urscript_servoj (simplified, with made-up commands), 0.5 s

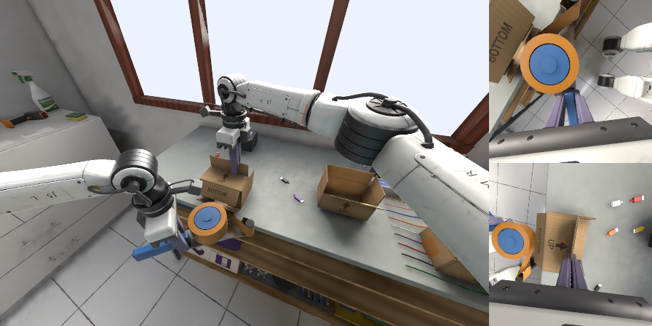R joints 98 2 -95 47 -80 92 -16, 583 -32 121, 0 0 -100, 87 -49 0, 2. L joints 89 42 -93 117 -93 83 -1, 392 130 41, 2 -7 -100, -97 -24 0, 22. Torso joints 318. Base. Head -7 38. Camera 156 -10 480, 78 -9 -61, -12 -99 0
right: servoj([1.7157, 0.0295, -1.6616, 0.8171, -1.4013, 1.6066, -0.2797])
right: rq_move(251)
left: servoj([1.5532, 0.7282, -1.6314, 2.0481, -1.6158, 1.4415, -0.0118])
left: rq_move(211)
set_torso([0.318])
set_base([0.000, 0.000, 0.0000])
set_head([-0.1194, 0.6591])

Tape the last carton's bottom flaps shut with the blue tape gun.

right: servoj([1.7055, 0.0096, -1.6658, 0.7855, -1.4066, 1.5998, -0.2921])
right: rq_move(252)
left: servoj([1.5494, 0.7793, -1.6210, 1.9544, -1.5976, 1.4404, -0.1442])
left: rq_move(255)
set_base([0.000, 0.000, 0.0002])
